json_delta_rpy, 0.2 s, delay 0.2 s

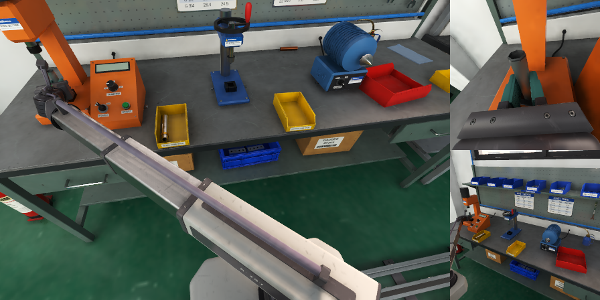R 826 655 118, 95 25 -17, 25 -97 0, 20. Base. Camera 31 156 556, 63 -11 -76, -18 -98 0

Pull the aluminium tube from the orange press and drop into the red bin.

{"arm": {"position": {"x": -3.5, "y": -1.2, "z": 10.2}, "rotation": {"roll": 0.7, "pitch": -3.0, "yaw": 0.0}, "grip": 0.00}}
